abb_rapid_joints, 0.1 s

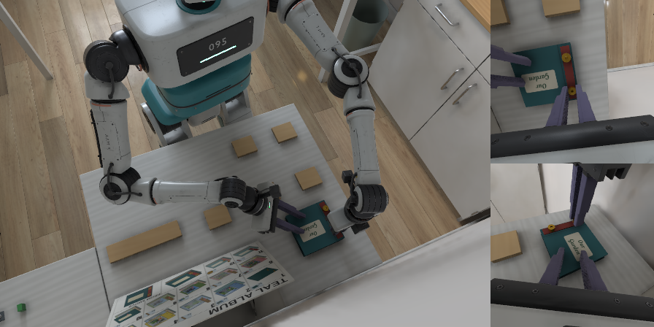R joints 37 24 -53 99 -140 53 5, 549 20 38, 50 57 -66, 75 -66 0, 35. L joints 84 3 -98 34 -86 81 -159, 623 105 43, 0 0 -100, 17 98 0, 17. Torso joints 338. Base. Camera 681 -284 1024, -34 25 -90, 54 84 3
T_ROB_R: MoveAbsJ [36.9,24.4,-52.9,99.1,-140.0,53.5,5.1], vmax, fine, tool0;
T_ROB_R: g_MoveTo 34.7;
T_ROB_L: MoveAbsJ [84.3,3.4,-98.1,34.3,-86.3,80.6,-159.0], vmax, fine, tool0;
T_ROB_L: g_MoveTo 16.6;
Set_torso [337.8];
Set_base [0.0,0.0,0.0];

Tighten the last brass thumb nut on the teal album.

T_ROB_R: MoveAbsJ [36.9,24.3,-53.2,98.5,-139.9,53.8,5.0], vmax, fine, tool0;
T_ROB_L: MoveAbsJ [84.4,3.4,-98.0,34.4,-86.4,80.7,-164.5], vmax, fine, tool0;
T_ROB_L: g_MoveTo 27.6;
